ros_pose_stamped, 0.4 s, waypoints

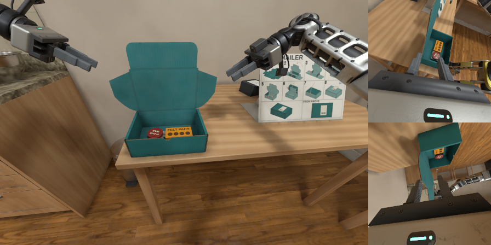R 535 -226 1006, 5 82 -57, -100 5 -2, 40. L 544 215 1046, 8 -81 -58, -99 -11 3, 41. Base. Head -7 36. Camera 128 -11 1120, 80 -10 -59, -12 -99 0
right_pose: {position: {x: 0.5350, y: -0.2259, z: 1.0064}, orientation: {x: -0.614, y: 0.640, z: 0.314, w: 0.339}}
right_gripper: {position: 0.0395}
left_pose: {position: {x: 0.5437, y: 0.2151, z: 1.0465}, orientation: {x: 0.667, y: -0.586, z: 0.336, w: 0.315}}
left_gripper: {position: 0.0405}
base: {forward: 0.0000, left: 0.0000, turn_left: 0.000}
head: {pan: -0.122, tilt: 0.632}

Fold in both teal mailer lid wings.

right_pose: {position: {x: 0.5343, y: -0.2256, z: 1.0068}, orientation: {x: -0.614, y: 0.640, z: 0.314, w: 0.339}}
left_pose: {position: {x: 0.5429, y: 0.2150, z: 1.0470}, orientation: {x: 0.666, y: -0.586, z: 0.336, w: 0.315}}
base: {forward: 0.0232, left: 0.0011, turn_left: 0.011}
head: {pan: -0.119, tilt: 0.631}
